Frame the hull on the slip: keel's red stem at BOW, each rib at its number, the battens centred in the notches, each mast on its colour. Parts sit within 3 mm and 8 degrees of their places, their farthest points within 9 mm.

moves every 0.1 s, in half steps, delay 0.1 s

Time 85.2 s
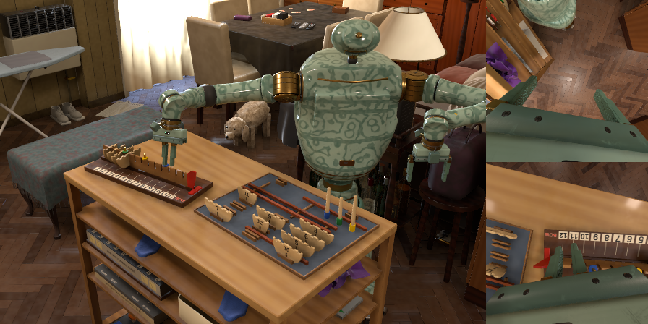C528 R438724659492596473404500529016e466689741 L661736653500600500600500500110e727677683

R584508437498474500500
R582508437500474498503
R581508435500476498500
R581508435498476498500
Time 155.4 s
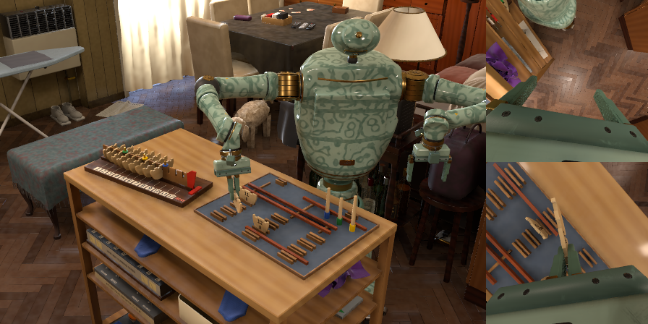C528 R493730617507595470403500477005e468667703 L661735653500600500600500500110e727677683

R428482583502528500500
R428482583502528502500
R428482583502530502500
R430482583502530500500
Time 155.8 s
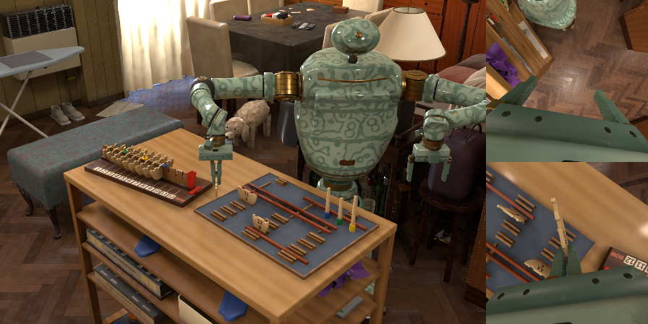C528 R478726635501595470400500499005e464676723 L661735653500600500600500500110e727677683

R430482583502528500500e507548576
R428484583502530502500e511546569
R428484583502530502500
R430482583502528500500
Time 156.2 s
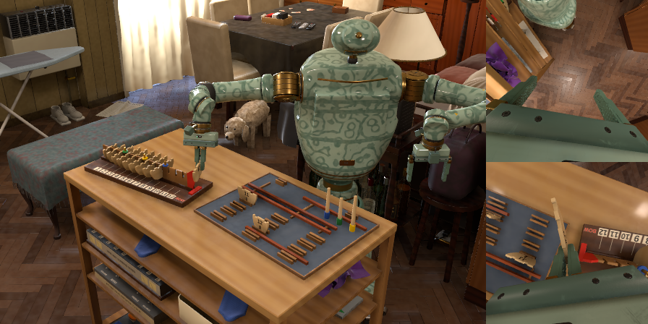C528 R462722653494595470402500521005e465687740 L661735653500600500600500500110e727677683

R430482583500528500500
R428482583500530502500e519516553
R430484583502530502500e517510546
R439500573502526500500e516508540
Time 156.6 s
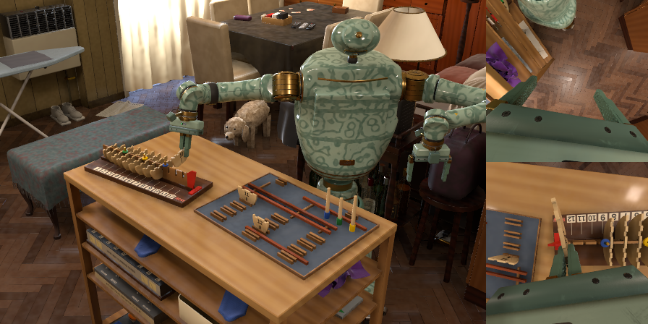C528 R447718671488595472409500542005e469691753 L661735653500600500600500500110e727676683

R450520559502520500500e517514535
R470530536502512502500
R489530514
R496518503
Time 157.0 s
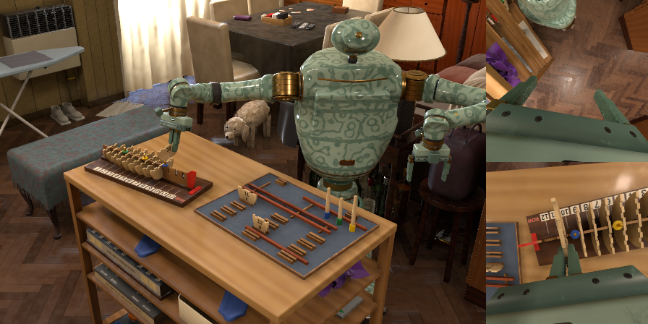C528 R437721684484595475416500555005e472694760 L661735653500600500600500500110e727676683

hold
hold
hold
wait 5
R500514502
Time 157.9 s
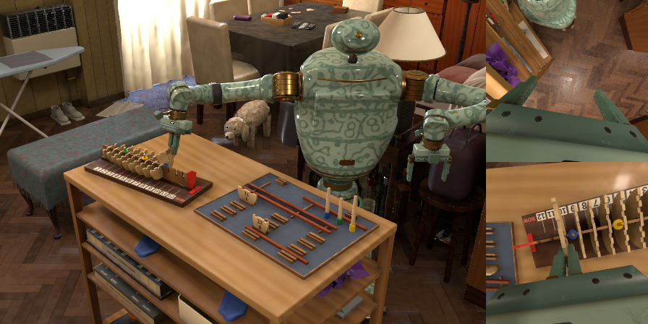C528 R436724684483596476417499555005e473694761 L661735653500600500600500500110e727677683

R500530502500500498500
R500534500
R500530500
R500530500e503502506
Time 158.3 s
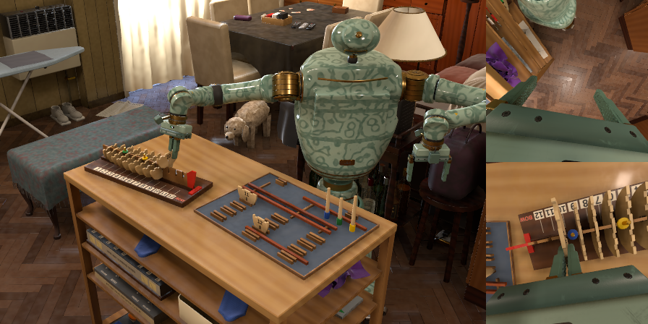C528 R436729684484596476417500555005e474696761 L661735653500600500600500500110e727677683

R500530502
R500530502
R500528502
R500520502
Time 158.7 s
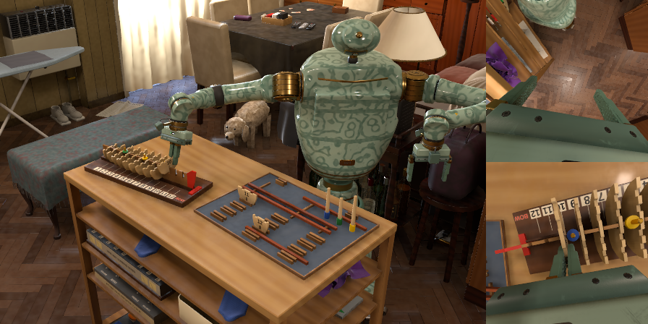C528 R436735684484595475417500555005e475697762 L661735653500600500600500500110e727677683

hold
hold
hold
R499508504
R499506506
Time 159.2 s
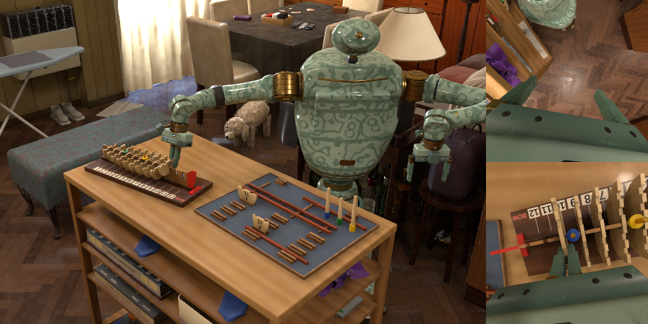C528 R437736684483595474417500555005e475698763 L661736653500600500600500500110e727677683

R496506503
R494506499
R495506497
R499508496502502500500
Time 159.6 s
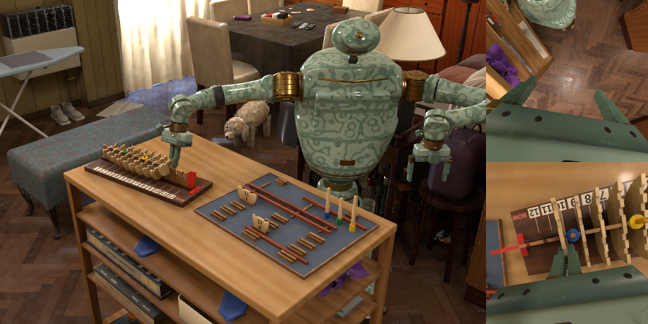C528 R436736684484595475416500555005e475698763 L661736653500600500600500500110e727677683

R504504499
R507504503
R503504504
R498504502
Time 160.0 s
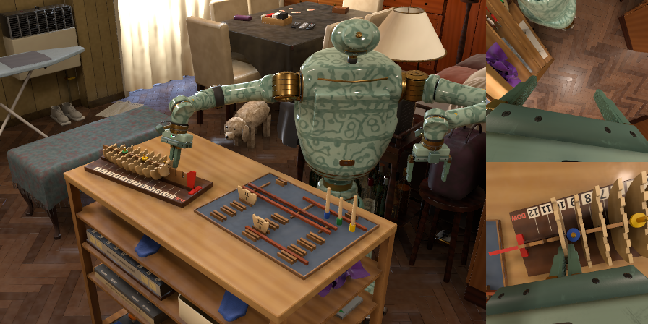C528 R437737684483595475417500556005e475698763 L661735653500600500600500500110e727677683

hold
hold
hold
R498514500
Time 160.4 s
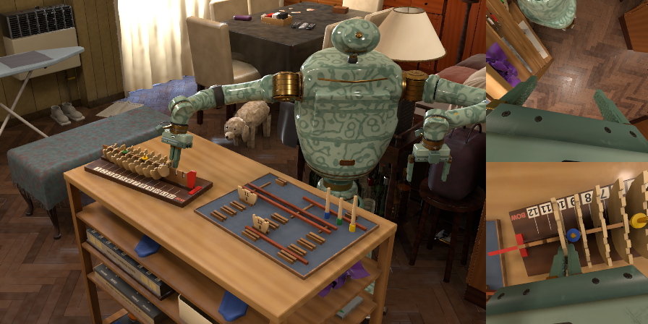C528 R437737684484595475417500555005e475698763 L661735653500600500600500500110e727677683

R498524500
R500528502
R500526502
R500518502
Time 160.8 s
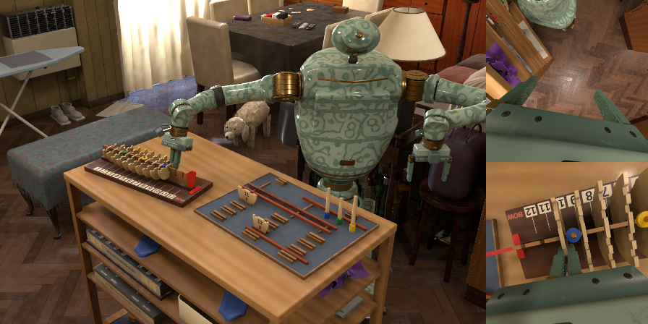C528 R437741684484595475417500555005e475699763 L661735653500600500600500500110e727677683

Re502508498
hold
hold
hold
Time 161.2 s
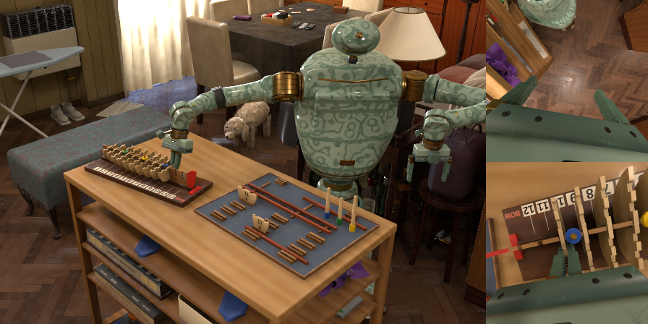C528 R437742684483595475417500555005e476700763 L661736653500600500600500500110e727677683

R498504500502500498511
R498502500
R498498500
hold
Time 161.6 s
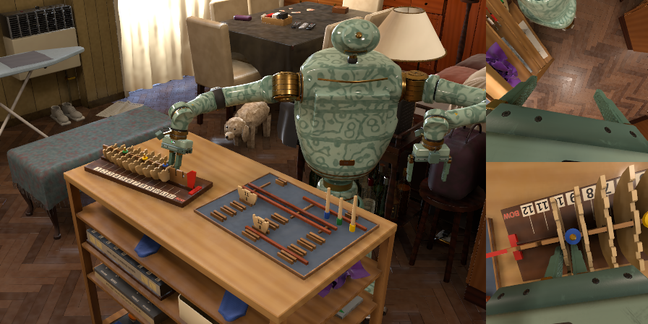C528 R436743684484596475417501555016e476700763 L661735653500600500600500500110e727677683

hold
hold
hold
R500484500
R502462500
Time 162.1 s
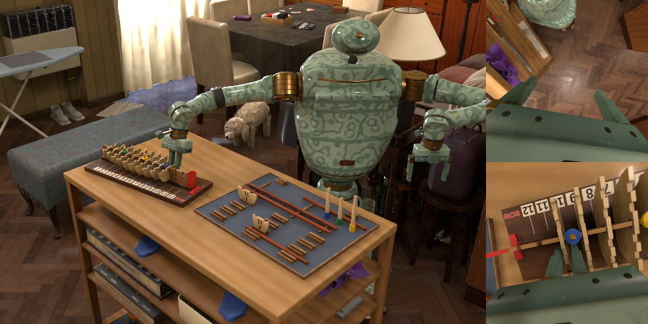C528 R436742684484596476417501555016e476700763 L661735653500600500600500500110e727677683

R506438499500496500500e491478496
R513424493500492500500e489472494
R531434484500482500500e488472492
R550456476500470500500e493484493
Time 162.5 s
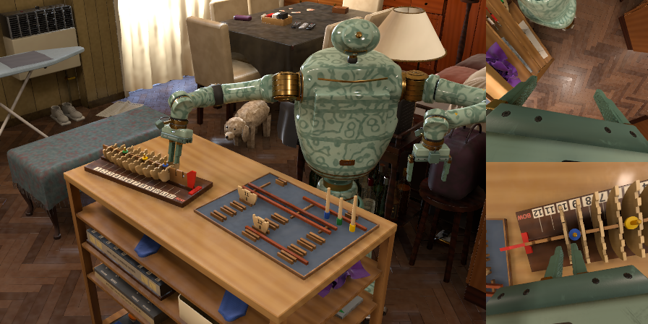C528 R438730683485596475415500553016e474695762 L661735653500600500600500500110e727677683

R559480470500464500500e494494491
R561500470500464500500e496502489
R561510470500464500500
R563516469500464500503
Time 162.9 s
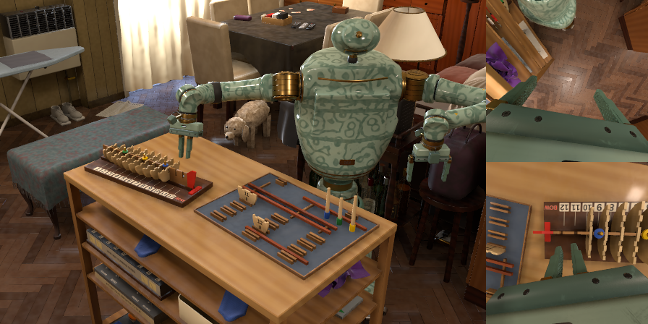C528 R450725677491596472405500531016e472693760 L661735653500600500600500500110e727676683

R561518470500464500500
R561516470500464498500
R562516472500464498500e492502479
R562516472500462498500e492504477
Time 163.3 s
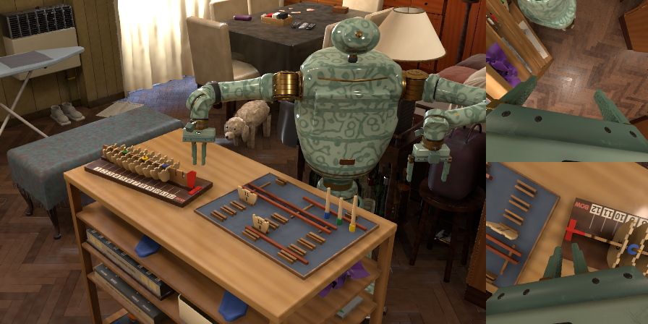C528 R464729670499596471400500503019e471692757 L661735653500600500600500500110e726676683

R561514470498462500500e491498473
R561514470498464500500e489490474
R562516474500464498500e488488470
R564516471500464498500e488492461
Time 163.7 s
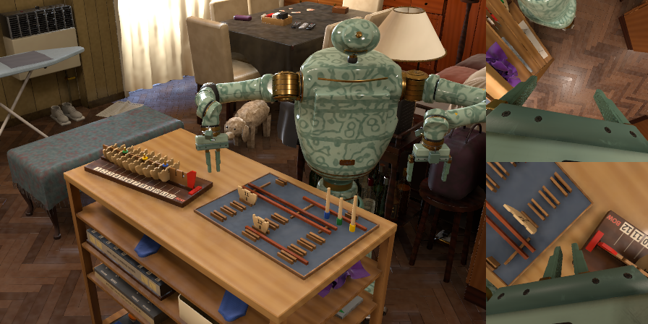C528 R477732664507596471403499475019e468691751 L661735653500600500600500500110e727677683

R560516472500464500500
R562516472500464500503
R562514472500464498500
R558514474498466498500
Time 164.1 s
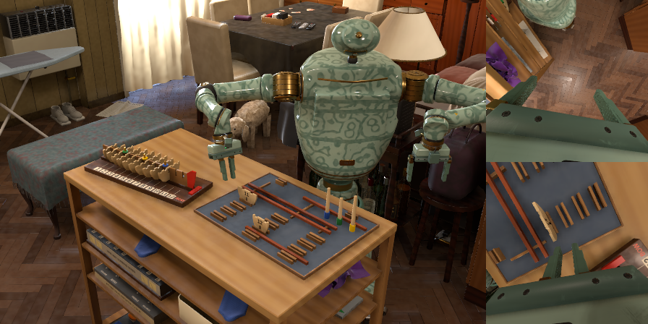C528 R491736657515596475414500449023e465687741 L661735653500600500600500500110e727677683

R547512479498472500500
R534508485500480500500
R519504492500490498500
hold
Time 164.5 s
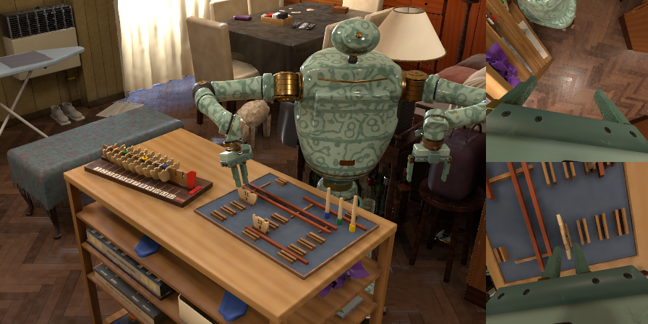C528 R501739652520596479427500432022e464682731 L661735653500600500600500500110e727677683

hold
hold
hold
hold
hold
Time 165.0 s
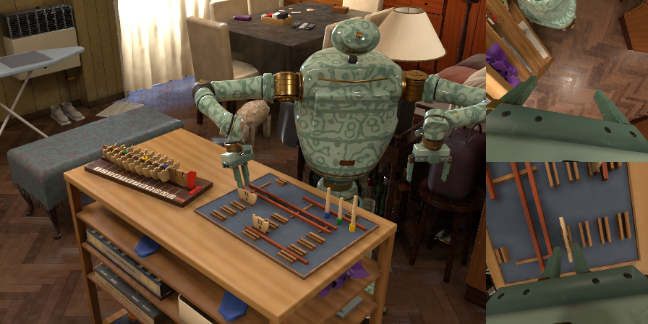C528 R502739652521595479428500431022e464682731 L661735653500600500600500500110e727677683

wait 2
R500510500
R498524500500498500496
R498534502e498490492
R500538500500500500495e498488492
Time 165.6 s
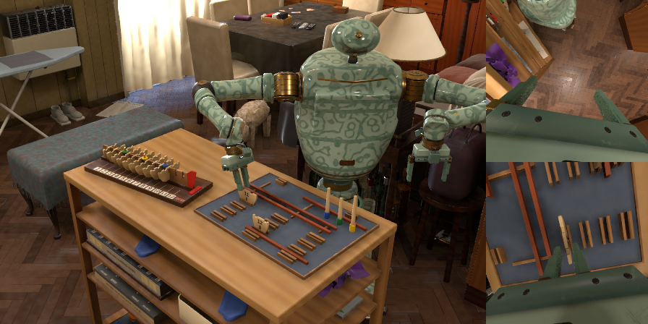C528 R502743652521595479428500430018e464682731 L661735653500600500600500500110e727677683

R500534502
R500524502
R500512500
hold
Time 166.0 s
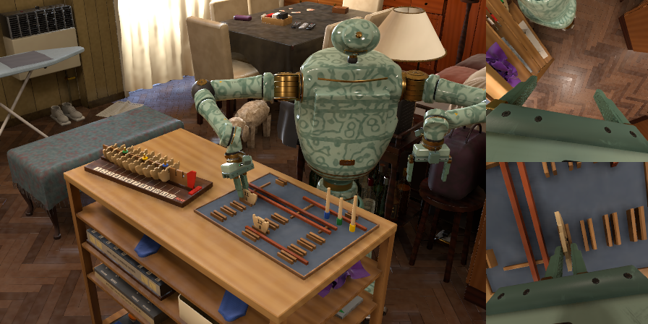C528 R502749652521595479428500431016e464680729 L661735653500600500600500500110e727677683

hold
R500500502500500500484
hold
hold
hold
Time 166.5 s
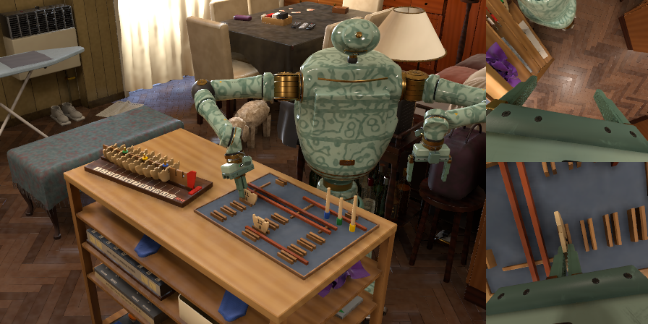C528 R502750652521595479428500431005e464680729 L661735653500600500600500500110e727677683

R500498500
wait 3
R498482502500502500500
R493466503500506500500
R478454510500514500500
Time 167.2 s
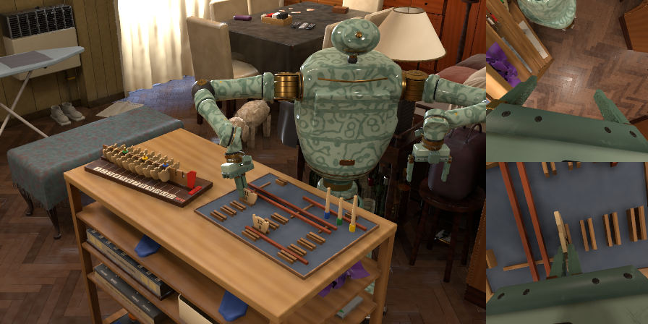C528 R502748652521595479428501431006e464680729 L661735653500600500600500500110e727677683

R462450515500524500500
R451456520500532500500
R445466523500536502500
R444470525500538502500
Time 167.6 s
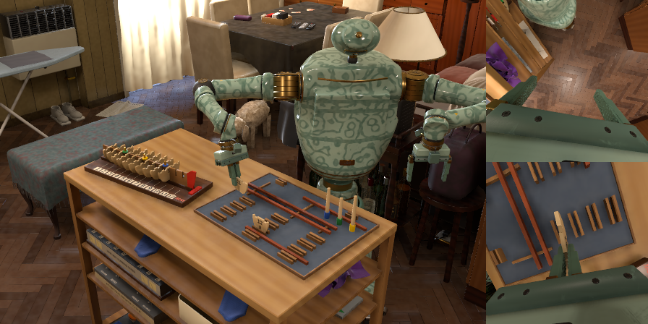C528 R494738655517595475417501444006e464683738 L661735653500600500600500500110e727677683

R445470523500536500500
R443470523500536500500e509512537
R443470523500538500500e510514529
R445470523500536502500e508512523
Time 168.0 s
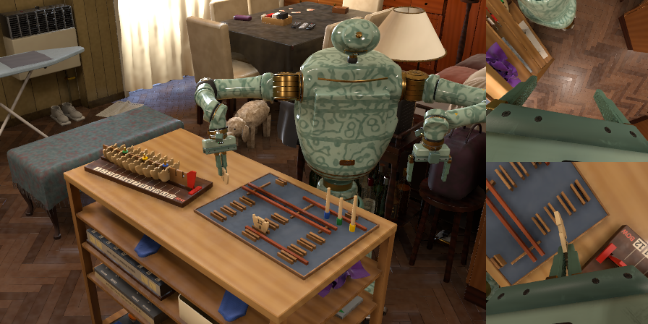C528 R482731660510595471405500470006e466685748 L661735653500600500600500500110e727677683

R443470523500536502500
R444470525500536500500
R444470525500536500500
R444468525500536500500
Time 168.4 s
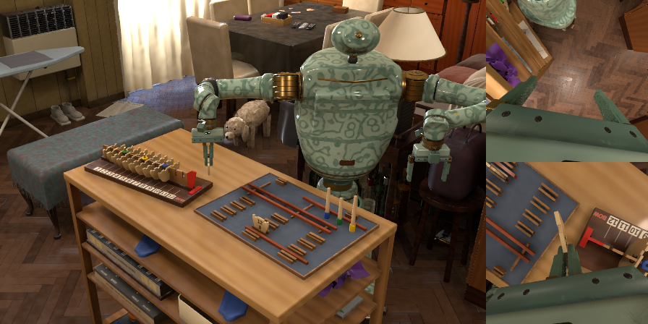C528 R470725666501595470400500497006e468687753 L661735653500600500600500500110e727677683

R444468525500538500500
R444470525502538502500e502496508
R443472523502536502500e501498504
R445476523500536500500e501496504
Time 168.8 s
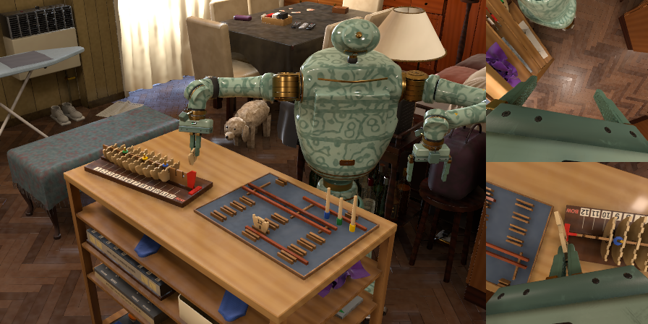C528 R457718671493595471403500526006e469686756 L661735653500600500600500500110e727677683

R448484524500536500500e501494506
R452510524500530502500e506506509
R461536518500524502500
R480542510500514500500
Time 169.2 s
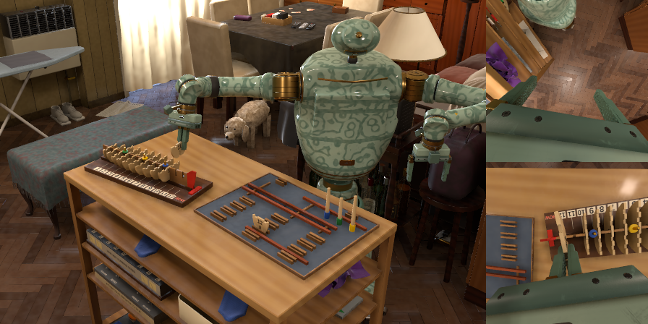C528 R445716676486595474413500550006e470686758 L661735653500600500600500500110e727677683

R493536503500506500500
R500520500
hold
hold
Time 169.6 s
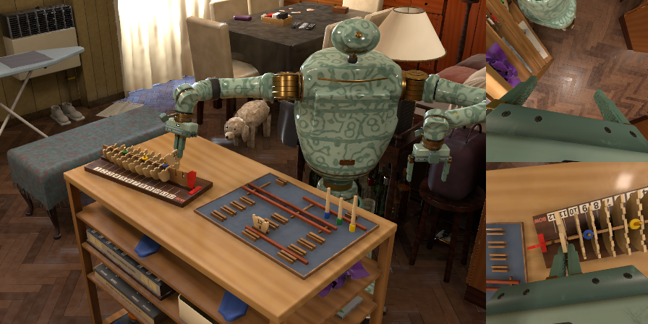C528 R442724677484595475417500556006e471688759 L661735653500600500600500500110e727677683

R500498502
hold
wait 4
R500514500
R500530500
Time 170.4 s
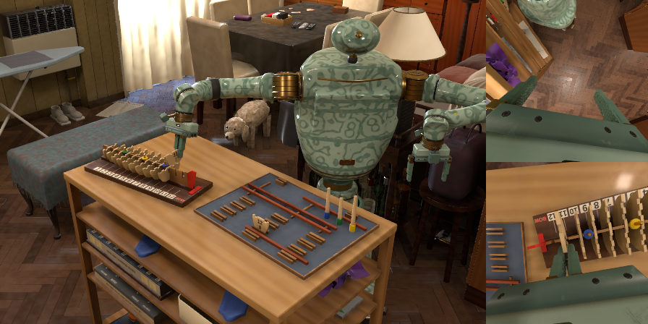C528 R443724678484595475417500556006e471688759 L661735653500600500600500500110e727676683

R500536502
R500534502
R500530502e504516501
R500524502
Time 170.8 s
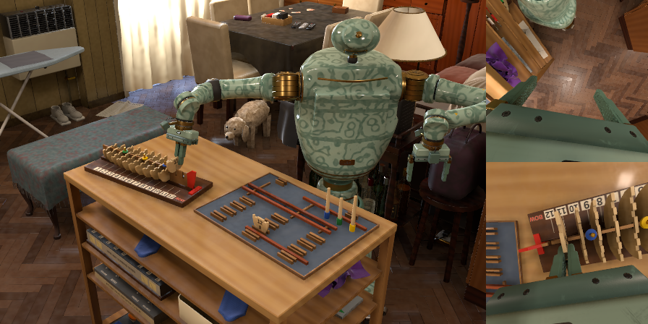C528 R443731678484595475417500556006e472690760 L661735653500600500600500500110e727676683

R500516502
hold
hold
hold
R498510500
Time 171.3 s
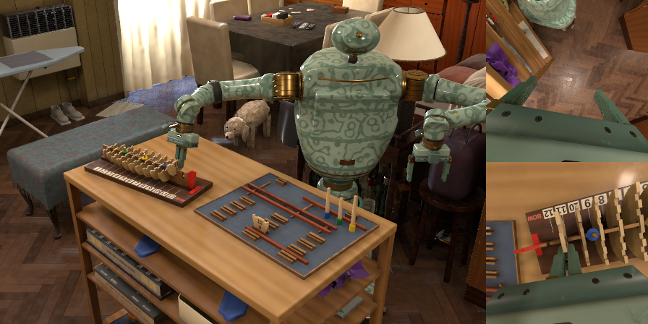C528 R443734678483595475417500556006e472692761 L661735653500600500600500500110e727676683

R498516500
R498516500
R498514500
R498510500
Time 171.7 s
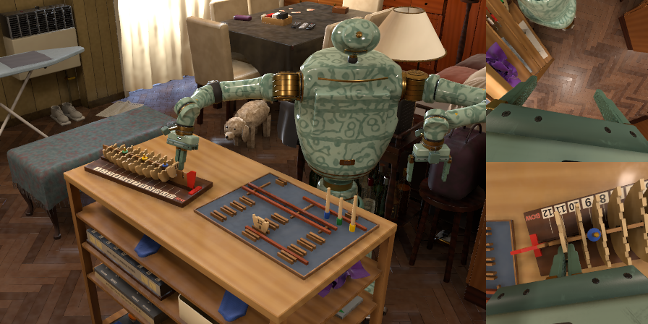C528 R443736678484595475417500556006e472692761 L661735653500600500600500500110e727676683

hold
hold
hold
R498510502
R498518502
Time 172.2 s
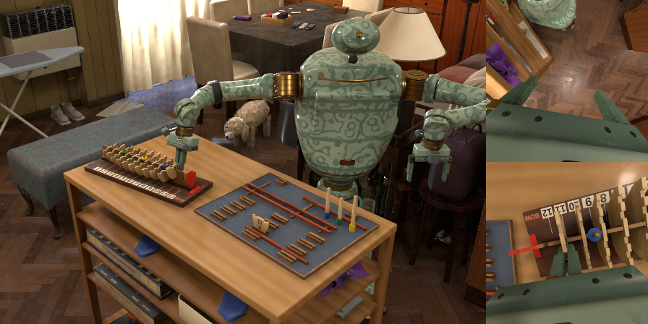C528 R443737678484595475417500556006e472693761 L661735653500600500600500500110e727676683

R498522502
R498522500
R498520502
R498518502
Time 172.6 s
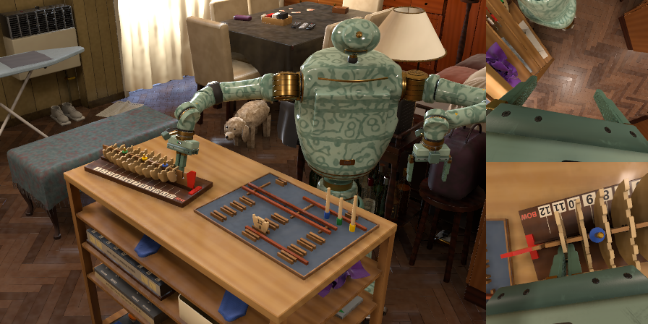C528 R443741678484595475417500556006e473693761 L661735653500600500600500500110e727676683

R498512500e502510498
hold
hold
hold
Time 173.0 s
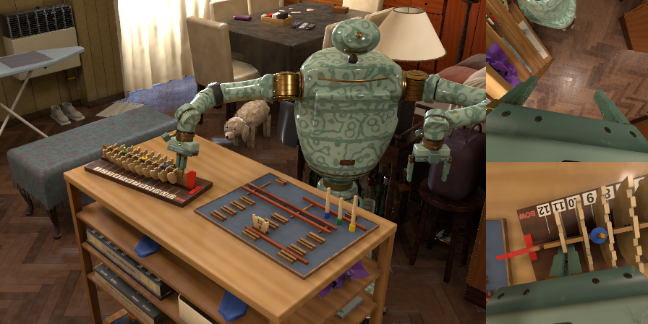C528 R443742678483595475417500556006e473695761 L661735653500600500600500500110e727677683

hold
R498504500502500500511
R498502500
hold
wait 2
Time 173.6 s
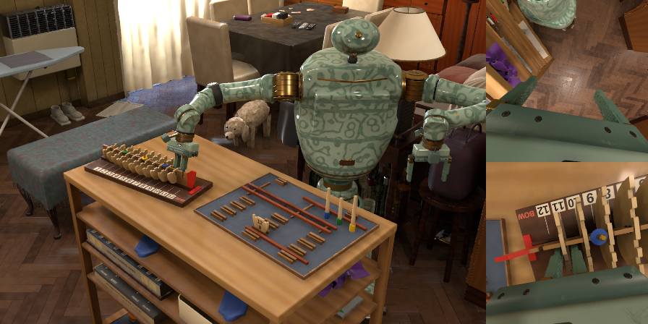C528 R442743678484596475417500555017e473694761 L661735653500600500600500500110e727677683

R500482502
R500462500
R501438494500502500500
R501424482500506500500e486478478
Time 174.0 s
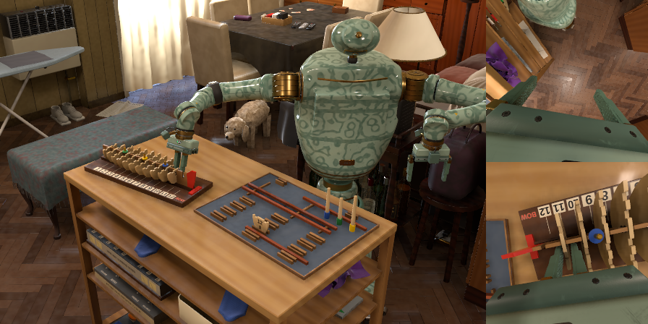C528 R442739678484595475417500556017e472693761 L661735653500600500600500500110e727677683

R499432453500514500500
R496450425500524500500
R494476407500530500500
R495496399500532500500
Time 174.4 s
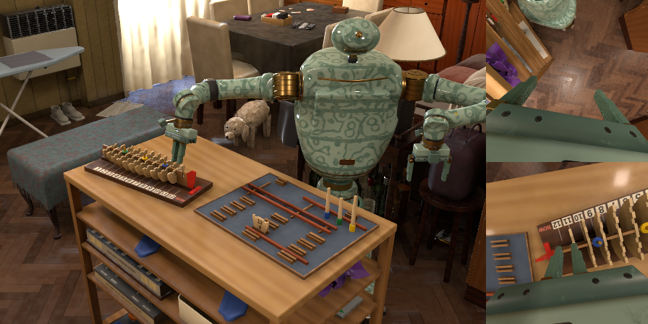C528 R442724668481595477423500564017e467686750 L661735653500600500600500500110e727676683

R496506397500532500500
R497508399500532500500
R503510400498534500500
R511510400498534502500
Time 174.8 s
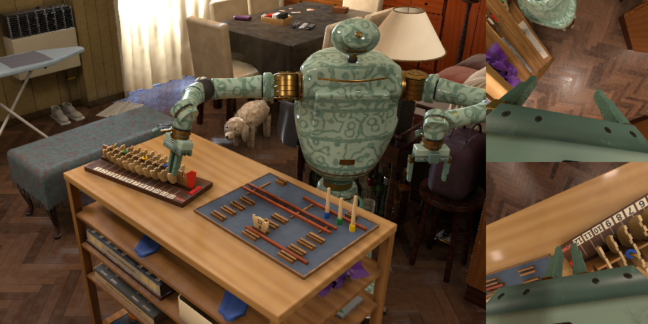C528 R441725645477596483442500581017e463677726 L661735653500600500600500500110e727676683

R522510404500536502500
R533510408498536500503
R542510414498536500500e541480398
R551508419498536500500
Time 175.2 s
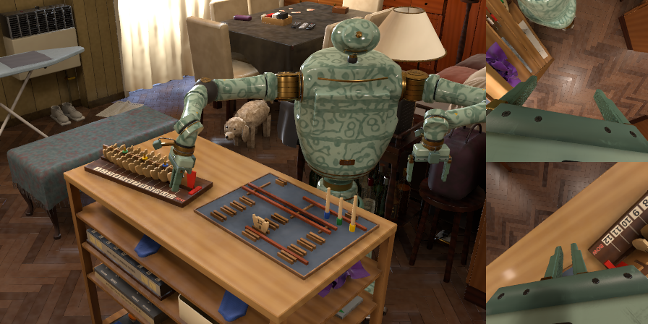C528 R445727624473596490465500594020e468670702 L661735653500600500600500500110e727676683

R562506423498536500500
R572510429500536500500
R574510439500536502500
R577510446500536500500
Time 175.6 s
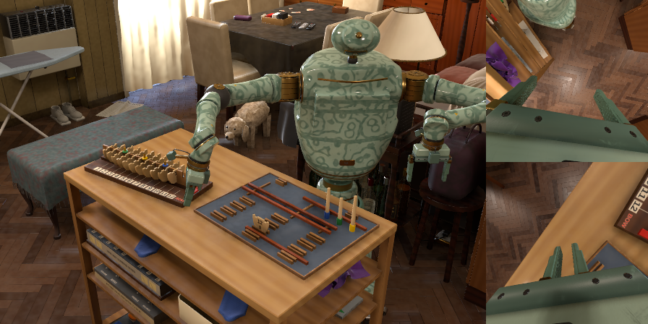C528 R458729607471596498493500600020e481668680 L661735653500600500600500500110e727677683

R581508458500536500500
R582508470500534500500
R584510482498534500500
R586510493498536500500
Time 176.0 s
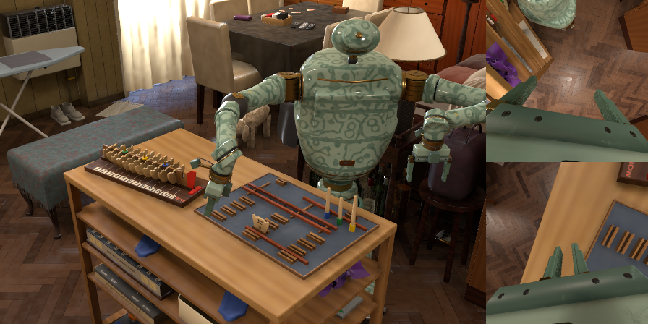C528 R476732597471596506521500598020e496671665 L661735653500600500600500500110e727677683

R585508506500536500500
R588508513502536500503
R589510519500536500500
R590510523500536498500
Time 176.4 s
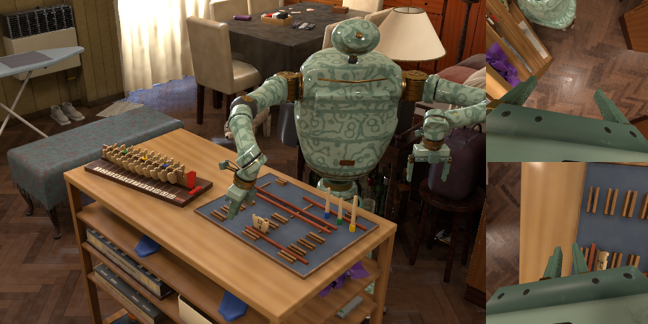C528 R495734597473595514547500588023e503671661 L661735653500600500600500500110e727677683

R586508524500534498500
R578508522500532500500
R556514516502522500500
R531518510502512498500
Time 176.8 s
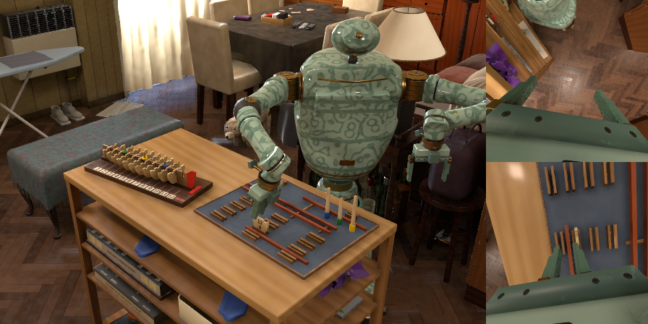C528 R514736601478596519568501573023e505672659 L661735653500600500600500500110e727677683

R511512504500506498500
hold
hold
hold
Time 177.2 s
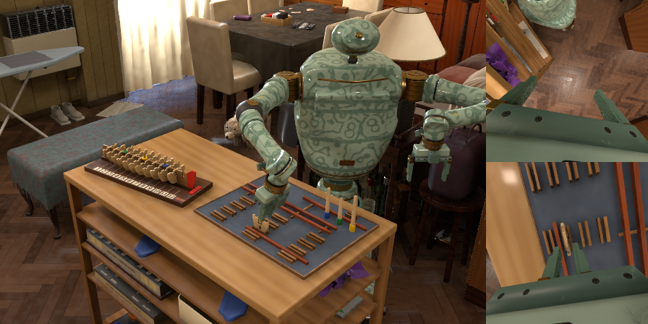C528 R518739602480596521572500569023e507674658 L661735653500600500600500500110e727677683

hold
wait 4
R498512502
R498524502500500500496
R498534502
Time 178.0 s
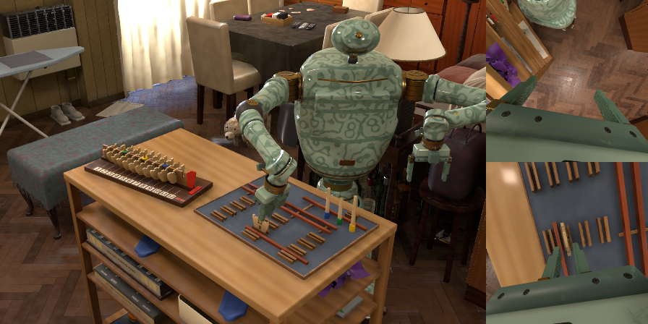C528 R518740602480596521572500569023e506674659 L661735653500600500600500500110e727677683

R500540500
R500536500
R500526502
R500512502
